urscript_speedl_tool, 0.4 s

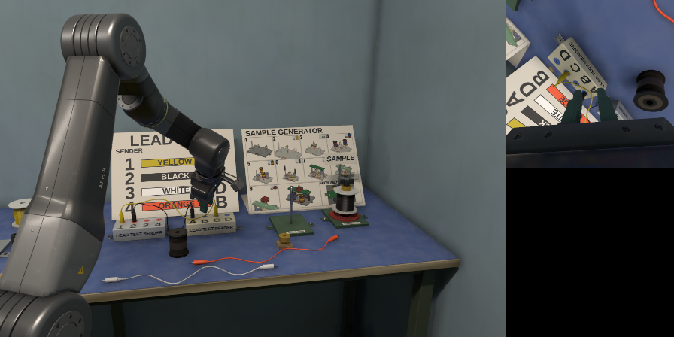R -132 416 1038, -13 85 50, -39 42 -82, 23. Base. Camera 535, 0 29 96, 100 0 0

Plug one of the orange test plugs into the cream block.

speedl(in_tool([0.250, -0.095, -0.015, -0.15, 0.48, -0.90]), a=5)
rq_move(202)
set_base([0.000, 0.000, 0.000])
